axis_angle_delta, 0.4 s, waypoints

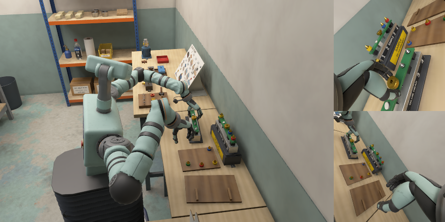R 348 -272 335, 0 0 -100, 98 17 0, 42, tips 13 12 105, 18 66 105, 3 67 105. L 578 178 96, 0 1 -100, -75 66 1, 36, tips 13 -15 104, 18 -64 105, 3 -63 105. Base. Camera 76 -1029 1002, 22 80 -55, 96 -27 -1

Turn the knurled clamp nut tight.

right position: 0.0 0.0 0.0; rotation: -0.98 0.18 0.06 0.1; gripper: 4.2; thumb: 0.0 -0.1 0.0; index: 0.0 0.0 0.0; middle: 0.0 0.0 0.0
left position: 0.0 0.0 0.0; rotation: 0.00 0.00 1.00 42.7; gripper: 3.7; thumb: 0.0 0.1 0.0; index: 0.0 0.0 0.0; middle: 0.0 0.0 0.0
